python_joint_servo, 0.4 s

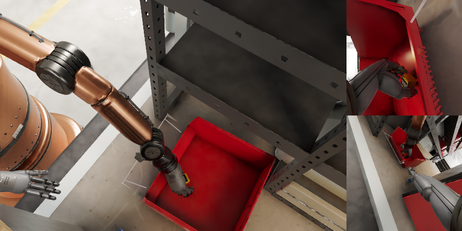R joints 29 66 32 142 -164 61 110, 353 -37 691, 5 3 -100, 89 45 6, 22, tips 46 87 63, 22 118 84, 4 126 90, -15 122 82. L joints 9 88 -14 47 39 7 -99, 683 242 580, 20 42 -89, -75 64 14, 44, tips 12 -11 105, 18 -67 105, 3 -68 105, -11 -68 102. Torso joints 15. Camera 780 47 1554, -24 34 -91, 82 58 0
right.servo_j([0.513, 1.157, 0.556, 2.482, -2.856, 1.060, 1.926])
right.gripper.move(0.022)
right.move_thumb(0.046, 0.087, 0.063)
right.move_index(0.022, 0.118, 0.084)
right.move_middle(0.004, 0.126, 0.090)
right.move_ring(-0.015, 0.122, 0.082)
left.servo_j([0.157, 1.530, -0.249, 0.821, 0.676, 0.123, -1.736])
left.gripper.move(0.044)
left.move_thumb(0.012, -0.011, 0.105)
left.move_index(0.018, -0.067, 0.105)
left.move_middle(0.003, -0.068, 0.105)
left.move_ring(-0.011, -0.068, 0.102)
torso.move(0.015)

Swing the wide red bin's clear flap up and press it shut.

right.servo_j([0.456, 1.228, 0.566, 2.416, -2.819, 1.095, 1.930])
right.move_thumb(0.046, 0.087, 0.062)
right.move_index(0.022, 0.120, 0.081)
right.move_middle(0.004, 0.128, 0.086)
left.servo_j([0.178, 1.441, -0.185, 0.900, 0.634, 0.159, -1.798])
left.gripper.move(0.045)
left.move_ring(-0.010, -0.068, 0.102)
